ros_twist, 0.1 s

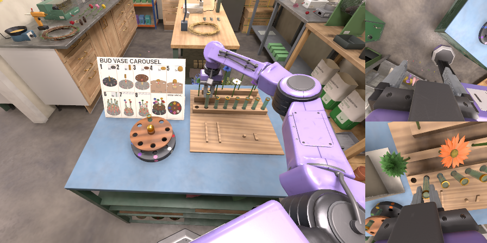R 636 -379 129, 0 1 -100, -42 -91 -1, 19. L 375 452 443, 0 0 -100, 0 -100 0, 94. Base. Head -23 50. Camera 122 -30 636, 60 -25 -76, -38 -92 0

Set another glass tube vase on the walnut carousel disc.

right_twist: {linear: {x: -0.011, y: 0.144, z: 0.169}, angular: {x: 0.00, y: 0.00, z: 0.00}}
right_gripper: {position: 0.014}
left_twist: {linear: {x: 0.000, y: 0.000, z: 0.000}, angular: {x: 0.00, y: 0.00, z: 0.00}}
left_gripper: {position: 0.094}
cmd_vel: {linear: {x: 0.000, y: 0.000}, angular: {z: 0.00}}
head: {pan: 0.00, tilt: 0.00}
